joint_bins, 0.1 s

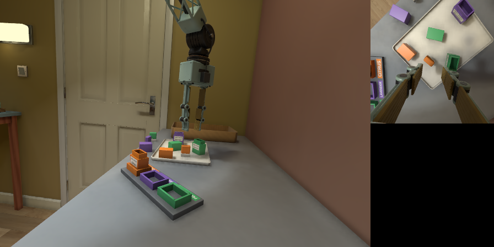R joints -6 50 76 0 56 -77, 952 101 141, -2 0 -100, 99 -12 -2, 51. Torso joints 143. Base. Camera 441 -385 252, 69 71 -15, 72 -69 8

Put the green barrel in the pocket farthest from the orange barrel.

128 135 116 128 133 130 74 128 128 128 128
